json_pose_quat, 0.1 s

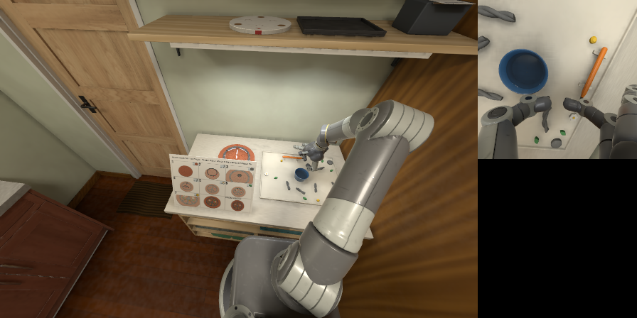R 654 -187 929, 15 5 -99, 95 26 16, 19, tips 0 -22 158, 30 122 159, 0 20 160, -30 125 157. Base. Camera 16 164 1702, 63 6 -77, 10 -100 0
{"arm": {"position": [0.654, -0.187, 0.929], "rotation": [0.047, 0.604, 0.793, 0.065], "gripper": 0.019, "thumb": [0.000, -0.022, 0.158], "index": [0.030, 0.122, 0.159], "middle": [0.000, 0.020, 0.160], "ring": [-0.030, 0.125, 0.157]}, "base": [0.000, 0.000, 0.000]}

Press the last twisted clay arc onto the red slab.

{"arm": {"position": [0.657, -0.242, 0.929], "rotation": [0.050, 0.621, 0.780, 0.062], "gripper": 0.020, "thumb": [0.000, -0.023, 0.158], "index": [0.030, 0.126, 0.156], "ring": [-0.030, 0.125, 0.156]}}
